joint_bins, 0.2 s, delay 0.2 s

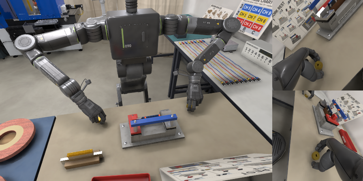R joints 78 77 -110 119 80 -29 -14, 341 -261 17, -1 -2 -100, 57 82 -2, 43, tips 15 18 124, 24 75 125, 7 76 126, -10 40 66, -22 39 60. L joints 86 74 -126 131 19 -45 76, 340 263 15, 1 1 -100, -97 26 -1, 44, tips 15 -17 124, 24 -76 125, 6 -76 126, -10 -40 66, -22 -39 59. Torso joints 377. Base. Camera 895 -127 638, -77 11 -63, 17 98 -3

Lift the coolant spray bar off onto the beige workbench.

141 135 139 139 136 108 134 114 128 128 128 128 128 128 128 128 128 128 128 128 128 128 128 143 142 142 132 173 132 79 114 128 128 128 128 128 128 128 128 128 128 128 128 128 128 128 128 128 128 128
